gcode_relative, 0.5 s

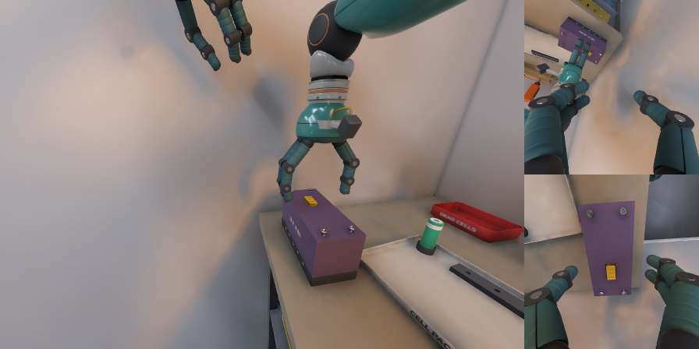R 488 127 131, -1 0 -100, -67 74 0, 98, tips 0 -58 146, 12 57 147, -12 57 147. L 428 279 352, 50 -19 -85, 31 95 -3, 63, tips 0 41 146, 12 -40 147, -12 -39 147. Base. Head 33 20. Camera 186 51 266, 79 51 -34, 54 -84 0

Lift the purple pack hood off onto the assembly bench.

T1 G91 G1 X-1.3 Y-1.6 Z-41.0 A0.0 B0.0 C0.5 S98.5
T2 G91 G1 X0.0 Y0.0 Z0.0 A0.0 B0.0 C0.0 S64.0
